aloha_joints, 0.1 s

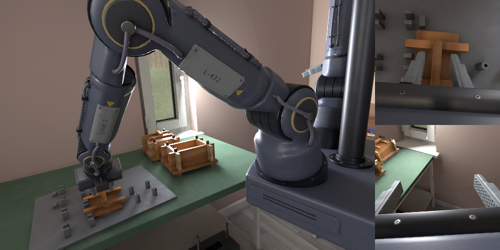R joints 89 -17 -8 128 62 91 40, 233 -408 344, 91 21 -36, 25 -96 8, 110. L joints 73 40 34 100 8 13 102, 470 483 61, 61 -13 -78, -20 -98 1, 37. Torso joints 500. Base. Camera -144 626 376, 75 -61 -24, -64 -76 -8
[1.280, 0.693, 0.597, 1.749, 0.140, 0.234, 1.787, 0.34, 1.558, -0.291, -0.137, 2.226, 1.074, 1.582, 0.704, 1.00, 0.500, 0.000, 0.000, 0.000]

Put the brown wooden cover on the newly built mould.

[1.284, 0.735, 0.594, 1.741, 0.134, 0.208, 1.767, 0.34, 1.558, -0.290, -0.137, 2.226, 1.074, 1.581, 0.703, 1.00, 0.500, 0.000, 0.000, 0.000]
